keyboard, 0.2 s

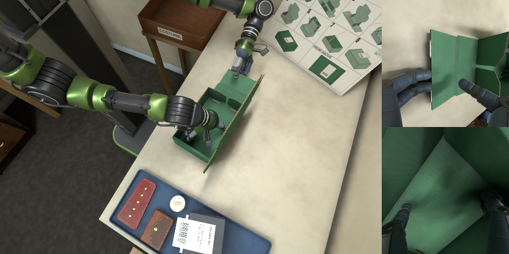R -1 690 241, 0 100 -3, -98 0 -21, 126, tips 0 -75 145, 12 75 146, -12 76 146. L 145 672 484, -12 86 -50, -55 -48 -68, 44, tips 0 31 130, 12 -30 131, -12 -29 129. Base. Camera 706, -8 93 37, 100 9 0

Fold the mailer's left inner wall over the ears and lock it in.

R> x8 index 0 -1 0 middle 0 -1 1 L> d5 f2 w2 i4 q4 j7 x16
